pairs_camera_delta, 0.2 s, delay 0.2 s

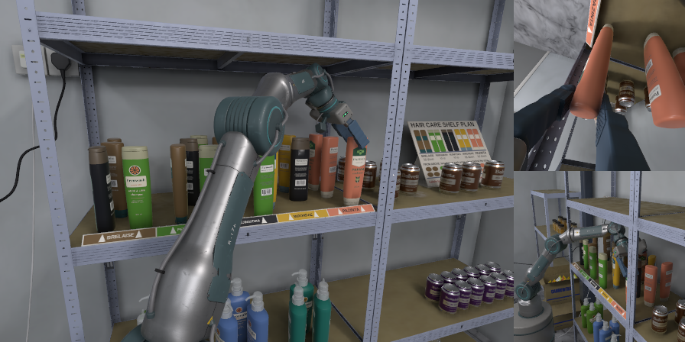R 310 -92 907, 63 67 39, -33 -23 92, 38. Base. Camera 1333, 1 -98 -22

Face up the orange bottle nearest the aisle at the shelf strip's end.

position x=+2 y=+10 z=+1 rotation rx=-0.2 ry=+1.2 rz=+0.2 grip=-38 | base forward=+0 left=+0 turn_left=+0.0
